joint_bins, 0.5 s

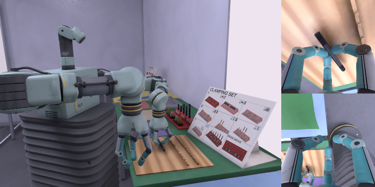R joints 110 53 -105 104 -112 106 20, 481 -302 160, 1 0 -100, -100 8 -1, 25, tips 0 -21 147, 18 11 147, -18 10 147. L joints 82 28 -92 109 115 -105 -36, 450 95 22, 0 0 -100, 86 51 0, 7, tips 0 16 133, 5 -6 131, -8 -7 131. Torso joints 303. Base. Camera 707 -835 486, -34 92 -20, 94 34 -3

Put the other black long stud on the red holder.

128 128 128 128 128 128 128 46 128 128 128 128 128 128 128 128 128 139 131 129 131 140 125 129 0 128 128 128 128 128 128 128 128 128 128 128 128 128
